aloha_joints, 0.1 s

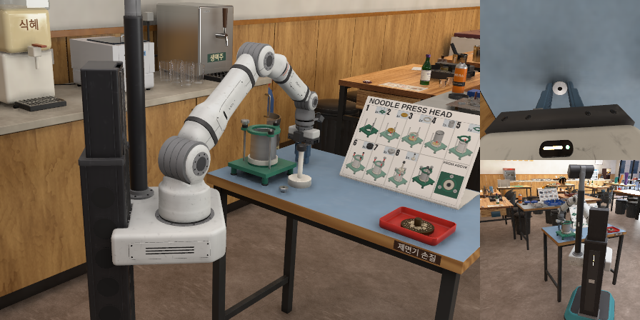R joints -48 48 76 0 55 5, 499 480 17, 0 0 -100, 67 -74 0, 28. Torso joints 392. Base. Camera 49 -1415 656, 11 94 -32, 99 -11 3
[-0.830, 0.844, 1.329, 0.001, 0.968, 0.096, 0.26, 0.392, 0.000, 0.000, 0.000]

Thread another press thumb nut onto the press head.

[-0.834, 0.790, 1.350, 0.001, 1.001, -0.084, 0.00, 0.392, 0.000, 0.000, 0.000]
